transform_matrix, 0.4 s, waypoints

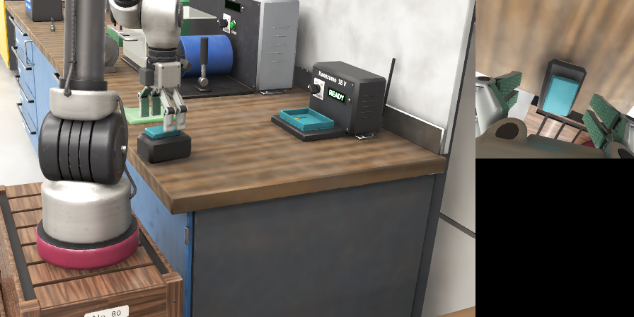R 498 213 80, -1 0 -100, 14 -99 0, 112. Camera 57 -1091 521, 41 84 -36, 90 -42 5
matrix: 0.991 0.136 -0.006 0.498 0.136 -0.991 0.001 0.213 -0.006 -0.002 -1.000 0.080; gripper: 0.112

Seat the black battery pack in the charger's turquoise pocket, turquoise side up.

matrix: 0.990 0.141 -0.004 0.501 0.141 -0.990 -0.001 0.202 -0.005 0.000 -1.000 0.040
